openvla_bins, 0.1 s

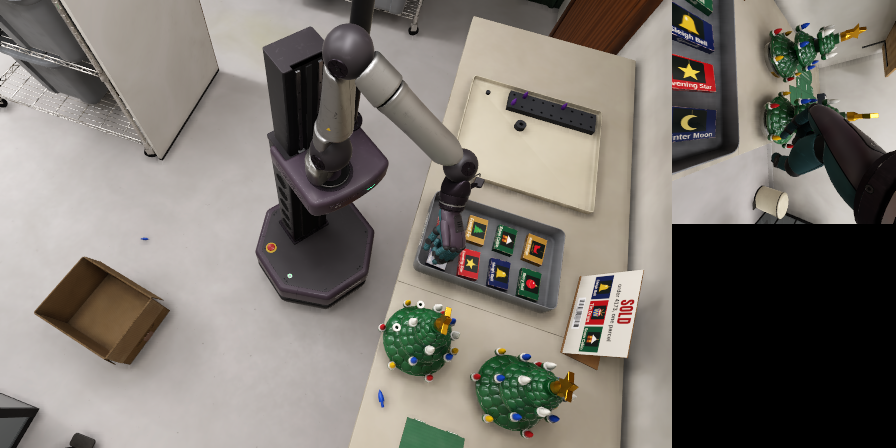R 242 74 1024, -49 55 68, 46 82 -34, 14, tips 15 26 124, 15 68 125, 7 43 74, -10 40 66, -21 39 60. Base. Camera 1953, 5 -41 -91

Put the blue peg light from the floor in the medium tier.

127 128 128 128 128 128 37 128 128 128 128 128 128 128 128 128 128 128 128 128 128 128 113 119 121
